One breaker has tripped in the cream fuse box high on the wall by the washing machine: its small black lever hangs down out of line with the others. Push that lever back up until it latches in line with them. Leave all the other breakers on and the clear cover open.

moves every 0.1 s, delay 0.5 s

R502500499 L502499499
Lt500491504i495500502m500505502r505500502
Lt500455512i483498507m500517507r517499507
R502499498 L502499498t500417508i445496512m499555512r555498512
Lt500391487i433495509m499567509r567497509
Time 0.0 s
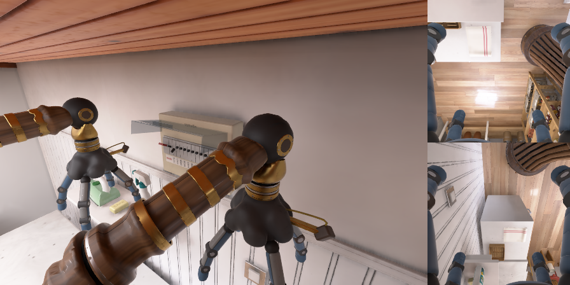C520 R523598326500600500402500481195t500390679i609500679m500609679r391500679e450573269 L412598379500600500598500519195t500610679i610500679m500390679r390500679e358541290

Lt500408472i437497502m499563502r563497502
Li464498498m500536498r536498498
Lt500480487i493499500m500507500r506499500
Lt500494495i500500499m500500499r500500499
Lt500505503i495502491m500505491r505501491
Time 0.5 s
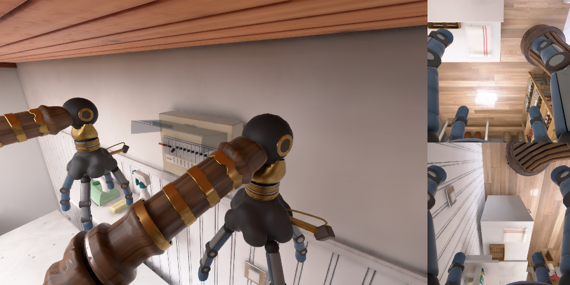C520 R523598325500600500402500481195t500390679i609500679m500609679r391500679e450573269 L412598379500600500598500519076t500529689i567496691m499433691r433498691e358541290

Lt500509507i492504468m501508468r508503468
Lt500523514i498505451m501502451r502503451
Lt500519512i507503455m501496453r494502457
Lt500523514i510502474m501506462r490501474
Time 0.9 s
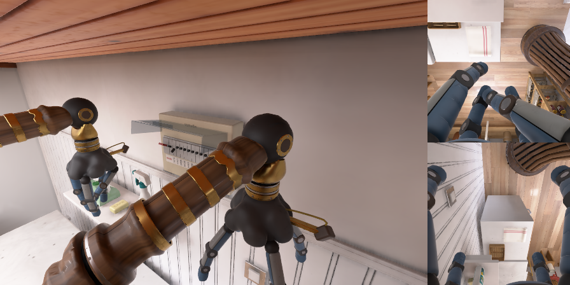C520 R523598325500600500402500481195t500390679i609500679m500609679r391500679e450573269 L412598379500600500598500519000t500476664i536495690m499464690r464496690e358541290

Lt500509504i505500490m500496491
Lt500503502i504500497m500496497r496500496
Li502500498r498500498
L503500500502500500500
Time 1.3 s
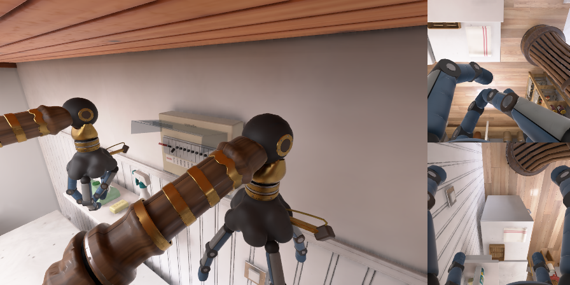C520 R523598325500600500402500481195t500390679i609500679m500609679r391500679e450573269 L412598379500600500598500519002t500492674i527500643m500470646r473499643e358541290

L504501501505501499500
L506502502508502498500
L507503503512502496500
L509505503515502495500
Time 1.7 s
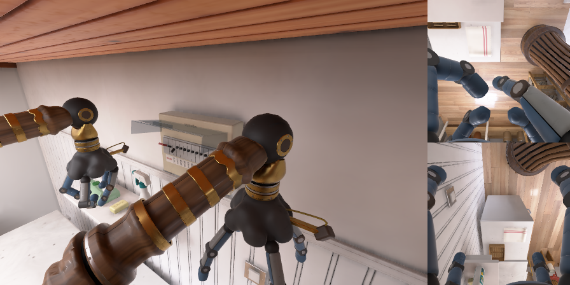C520 R523598325500600500402500481195t500390679i609500679m500609679r391500679e450573269 L412598379500600500598500519014t500500679i533500633m500467634r466500633e358541290

L510506502517502495500
L511505501518503495500e480518477
L512504500518503494500e480520476
L512503499518503494500
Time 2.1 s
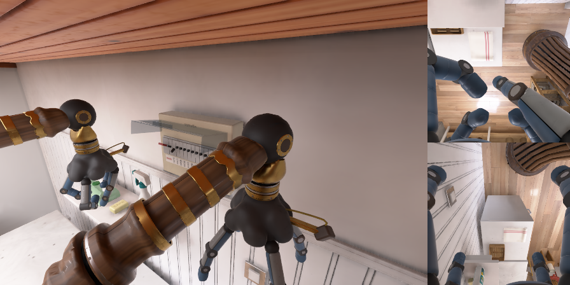C520 R523598325500600500402500481195t500390679i609500679m500609679r391500679e449573269 L414599381503599511599495516015t500500679i534500632m500466633r466500632e354543286

L513503498518503494500
L513502498518503494500
L513501497518503494500
L513500497518503494500e486532478
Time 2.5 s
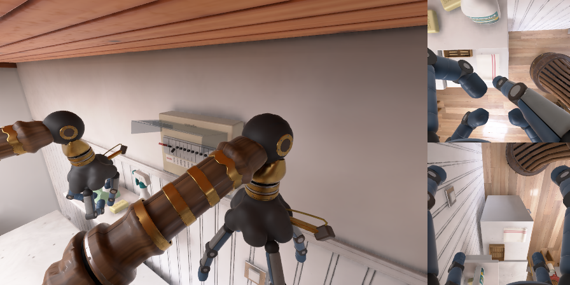C520 R523598325500600500402500481195t500390679i609500679m500609679r391500679e450573269 L417602383510594533598486511015t500500679i534500632m500465633r466500632e346550277

L514500496518503494500
L515499496518503495500
L516499496518503495500
L517499497517503494500e496547487
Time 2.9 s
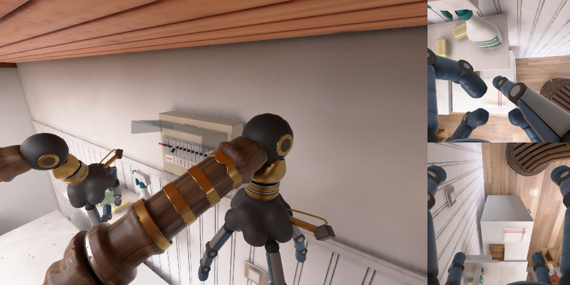C520 R523598326500600500402500481195t500390679i609500679m500609679r391500679e450573270 L423603384519581556597476501015t500500679i534500632m500465633r466500632e339562268

L518498499517503494500e500551491
L520497501518503495500e504557494
L522496504518502495500e508562498
L522494507518502494500e514561502
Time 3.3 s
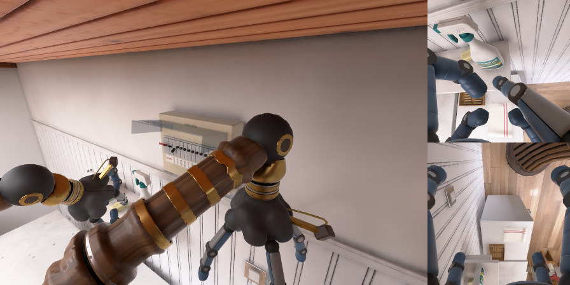C520 R523598326500600500402500481195t500390679i609500679m500609679r391500679e450573270 L429602383528562574595470490015t500500679i534500632m500465633r466500632e335578260

L523492510518503494500
L522489513518503495500
L520487514518502495500
L519485514518502494500
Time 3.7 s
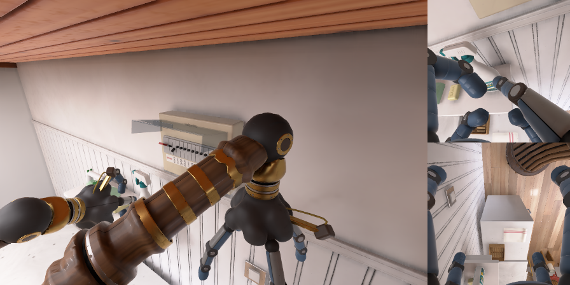C520 R523598326500600500402500481195t500390679i609500679m500609679r391500679e450573270 L436600384536538585591466477015t500500679i534500632m500465633r466500632e336601258

L518484514518503494500e531548508
L516483513518503495500e533546507
L515483512518503495500e540550507
L513485510516502495500e539544507
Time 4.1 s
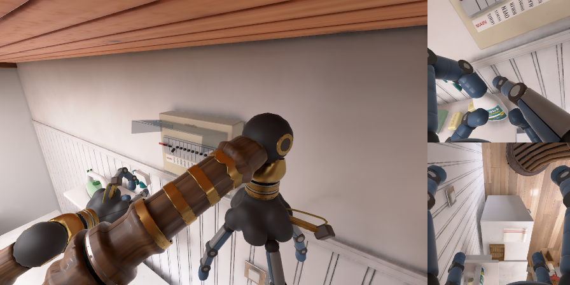C520 R523598326500600500402500481195t500390679i609500679m500609679r391500679e450573270 L445595390541512590587467465015t500500679i534500632m500465633r466500632e345625262

L510487508514501495500e531531506
L508491506510501497500e523520506
L507495505506501498500e516513506
L505497504504500498500e510507505
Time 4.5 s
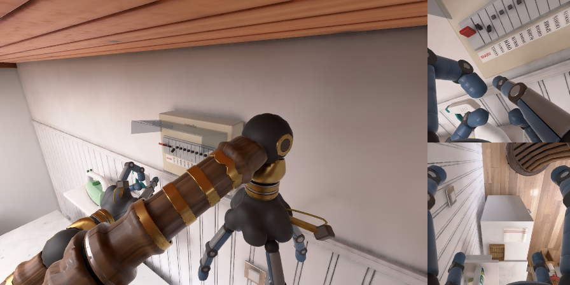C520 R523598326500600500402500481195t500390679i609500679m500609679r391500679e450573270 L452587396545485588583471452015t500500679i534500632m500465633r466500632e359645265

L504499503e505503504
L503499501500500500500e502501503
hold
hold
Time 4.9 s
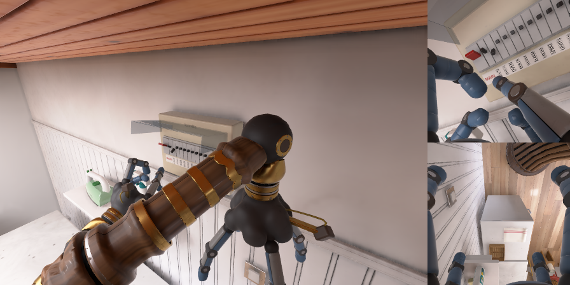C520 R523598326500600500402500481195t500390679i609500679m500609679r391500679e449574269 L456581399546468583580476446015t500500679i534500632m500465633r466500632e369654268

hold
hold
hold
L504499498
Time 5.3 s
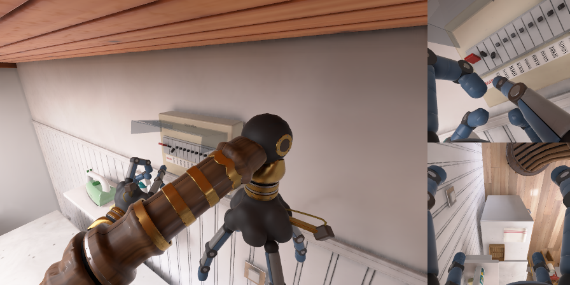C520 R523598326500600500402500481195t500390679i609500679m500609679r391500679e450573269 L456581400546466582580476445015t500500679i534500632m500465633r466500632e371655269

L504498497
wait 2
L504497502
L505494506
L507491509
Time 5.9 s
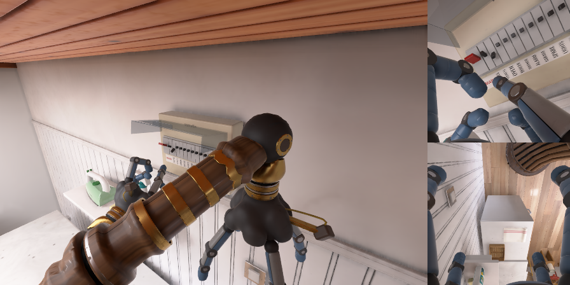C520 R523598326500600500402500481195t500390679i609500679m500609679r391500679e450573270 L457581400546466582580476445015t500500679i534500632m500465633r466500632e371655269

L508491512
L509492512
L508492510
L508493509
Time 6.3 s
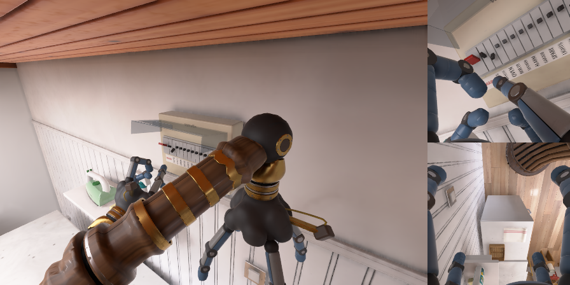C520 R523598326500600500402500481195t500390679i609500679m500609679r391500679e450573270 L458580401546466582580476445015t500500679i534500632m500465633r466500632e371655271

L508492508
L506492505
L504492503
L503492501
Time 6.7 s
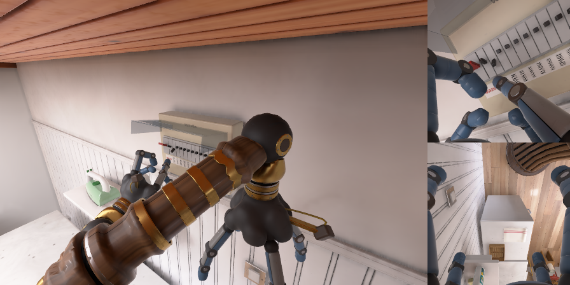C520 R523598326500600500402500481195t500390679i609500679m500609679r391500679e449573269 L460576406546466582580476445015t500500679i534500632m500465633r466500632e373652278

L503492500
L503491499501500500500
L503492499t500502501
L502493498e496494503
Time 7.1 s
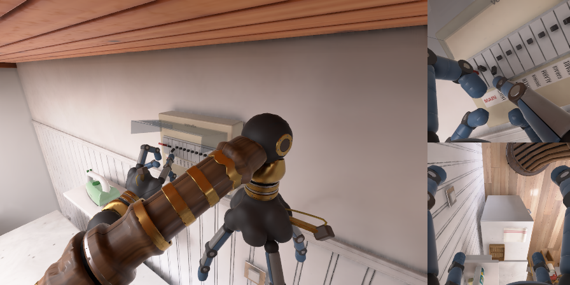C520 R523598325500600500402500481195t500390679i609500679m500609679r391500679e449573269 L462573410546466582580476445015t500500679i534500632m500465633r466500632e375650282

L502495498
hold
hold
L498498494
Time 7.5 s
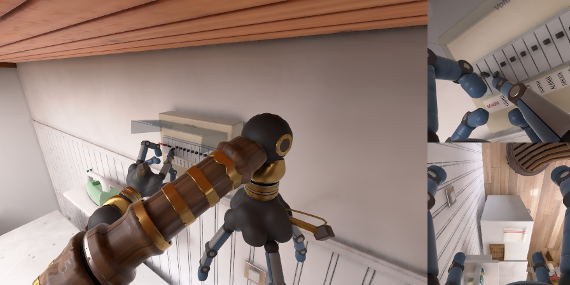C520 R523598325500600500402500481195t500390679i609500679m500609679r391500679e450573269 L463570411546466582580476445014t500499678i534500632m500465633r466500632e375648284

L495499488
L490502480
L486502472
L482502465
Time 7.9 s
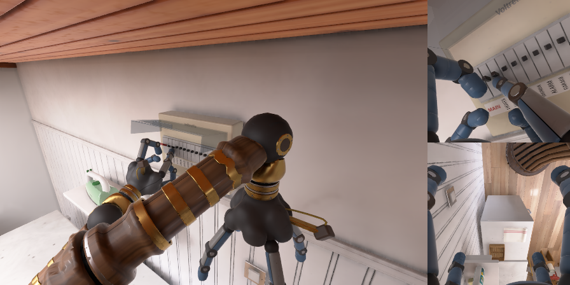C520 R523598325500600500402500481195t500390679i609500679m500609679r391500679e450573269 L463569410546466582580476445014t500499678i534500632m500465633r466500632e374647284

L479502461e476499462
L479502459e475497458
L479502458e476496455
L479502458e477495453
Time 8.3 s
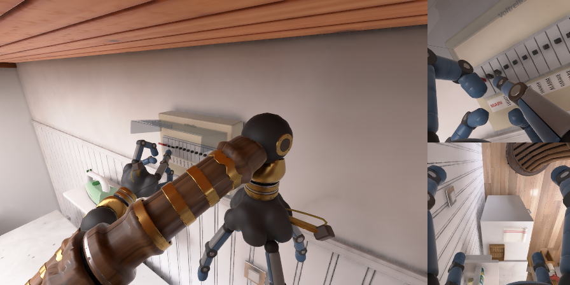C520 R523598325500600500402500481195t500390679i609500679m500609679r391500679e449573269 L457570402546465582580476445015t500500679i534500632m500465633r466500632e370649276

L480502460e478492452
L483501465
L487500472
L492500482
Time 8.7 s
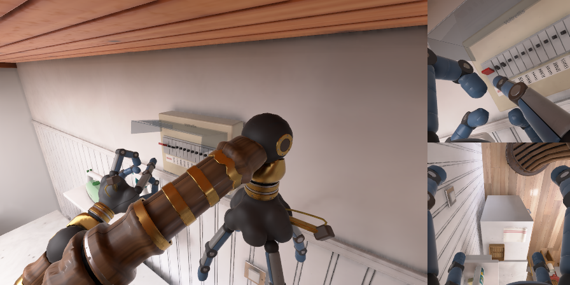C520 R523598326500600500402500481195t500390679i609500679m500609679r391500679e450573270 L449571388545465582580476445015t500500679i534500632m500465633r466500632e361651258

L497500490
L500500495
hold
hold
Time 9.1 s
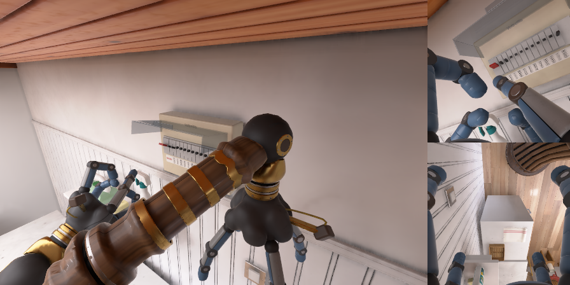C520 R523598326500600500402500481195t500390679i609500679m500609679r391500679e450573270 L440572372545465582580476446015t500500679i534500632m500465633r466500632e355649240

hold
Li500500501
Lt500516506i505500513m500496513r496500513
Lt500551512i524500537m500476536r476500536
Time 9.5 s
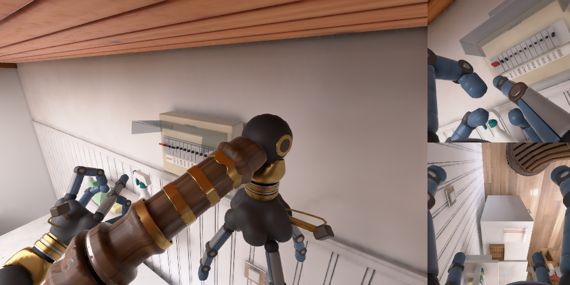C520 R523598326500600500402500481195t500390679i609500679m500609679r391500679e450574270 L437572368546465582580476445015t500500679i534500632m500465633r466500632e353648237

Lt500580507i556500545m500445545r445500545
Lt500587494i568500531m500432531r431500531
Lt500558490i551500511m500449511
Lt500529492
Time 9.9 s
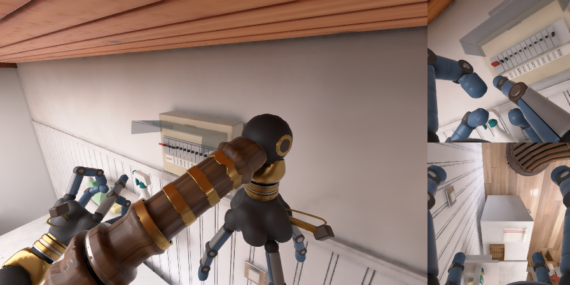C520 R523598326500600500402500481195t500390679i609500679m500609679r391500679e450574270 L437572368546465582580476445019t500503680i535500635m500465635r465500635e353648236

Lt500512496i508500499m500492499r492500499
hold
Lt500504498
hold
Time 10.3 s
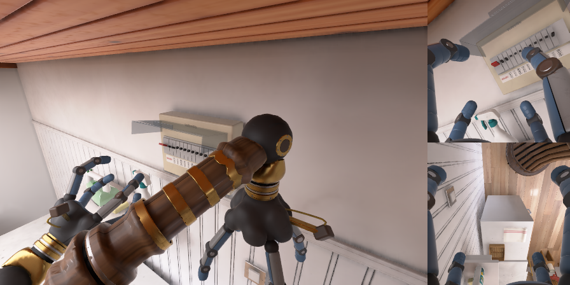C520 R523598326500600500402500481195t500390679i609500679m500609679r391500679e450574270 L437572368546465582580476445165t500590686i594500680m500406681r405500680e353648236

Lt500500499
Lt500499500
hold
hold
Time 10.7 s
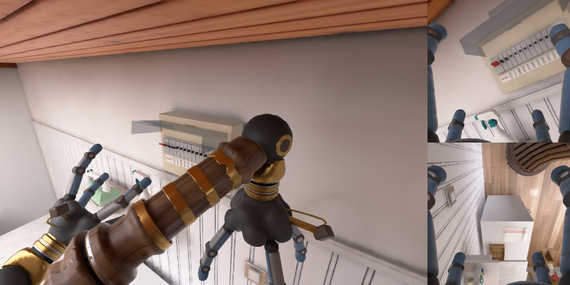C520 R523598326500600500402500481195t500390679i609500679m500609679r391500679e450574270 L437572368546465582580476445195t500610680i609500679m500391679r390500679e353648236

hold
hold
hold
hold
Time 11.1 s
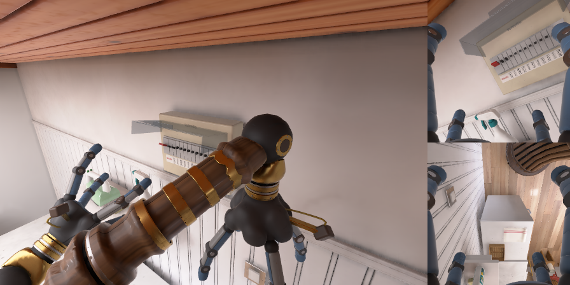C520 R523598326500600500402500481195t500390679i609500679m500609679r391500679e450574270 L437572368546465582580476445195t500610679i609500679m500391679r390500679e353648236

hold
hold
hold
hold
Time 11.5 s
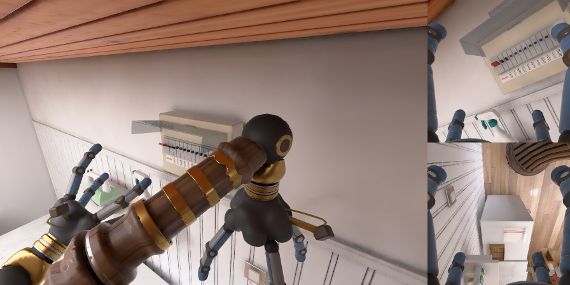C520 R523598326500600500402500481195t500390679i609500679m500609679r391500679e450574270 L437572368546465582580476445195t500610679i609500679m500391679r390500679e353648236

hold
hold
hold
hold
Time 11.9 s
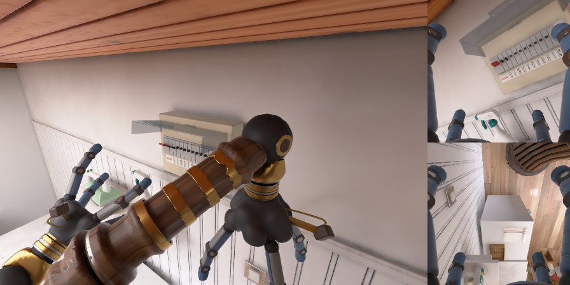C520 R523598326500600500402500481195t500390679i609500679m500609679r391500679e450574270 L437572368546465582580476445195t500610679i609500679m500391679r390500679e353648236

done
